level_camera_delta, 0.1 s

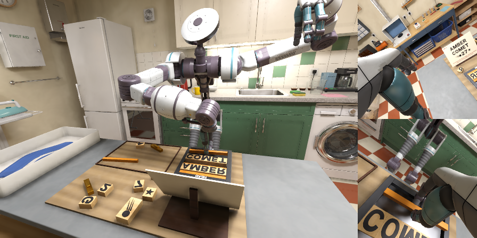R 120 422 749, 1 100 -6, 28 6 96, 10, tips 22 43 153, 29 73 154, 6 73 154. L 444 -58 646, 0 100 0, 31 0 95, 119, tips 21 14 152, 30 -130 154, 6 -130 154. Base. Camera 1288, -2 32 95, 100 5 0

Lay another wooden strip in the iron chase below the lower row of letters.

R501507500501500502490t502516495i500489496m500493497 L500500500 B500500500
